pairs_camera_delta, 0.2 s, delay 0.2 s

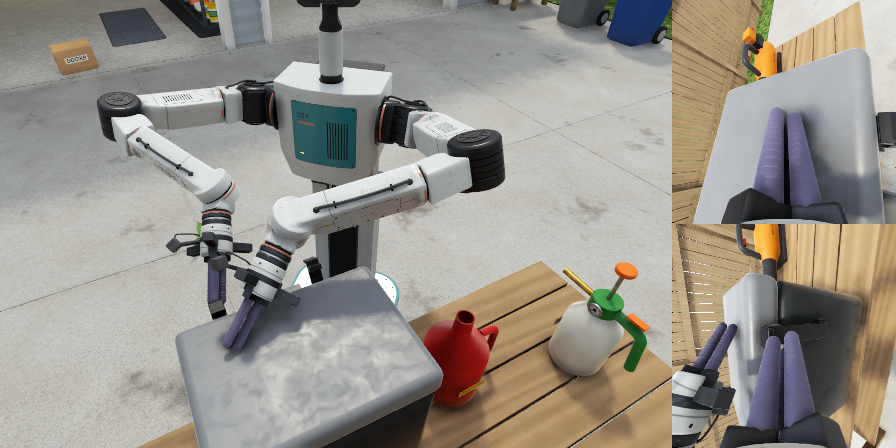R -251 157 917, 7 95 -30, -88 20 43, 8. L -189 213 792, -42 88 -21, -61 -10 78, 8. Camera 1056, -1 -75 -66

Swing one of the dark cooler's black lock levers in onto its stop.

R: position x=+4 y=-5 z=+13 rotation rx=+0.1 ry=-2.3 rz=-1.4 grip=-8 | L: position x=-1 y=+7 z=+5 rotation rx=+3.2 ry=+1.6 rz=-0.4 grip=-8
